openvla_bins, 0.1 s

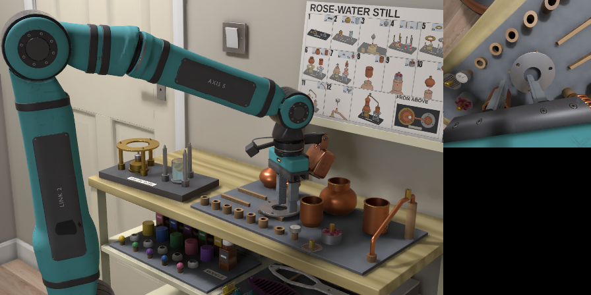R 149 127 1464, 0 96 29, -37 -27 89, 42. Camera 598, 0 -96 -29

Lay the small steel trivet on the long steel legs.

128 130 129 128 127 128 97
